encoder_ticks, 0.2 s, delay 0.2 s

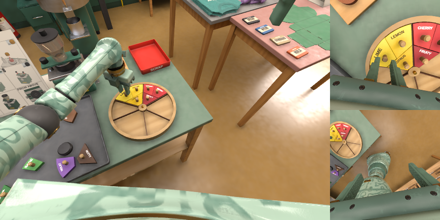R joints 134 46 -92 110 -103 132 -160, 362 -197 1285, 0 0 -100, 0 -100 0, 110. L joints 48 21 -40 74 82 -122 -128, 537 217 865, 0 0 -100, -31 -95 0, 25. Torso joints 375. Base. Camera 122 5 1397, 53 4 -85, 8 -100 0
3578,2567,1003,3299,880,3548,230,110,2598,2290,1596,2885,2984,664,596,25,375,0,0,2048

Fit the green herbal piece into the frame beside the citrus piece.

3580,2566,1004,3299,880,3550,230,110,2503,2416,1635,3097,3092,578,747,27,374,0,0,2048
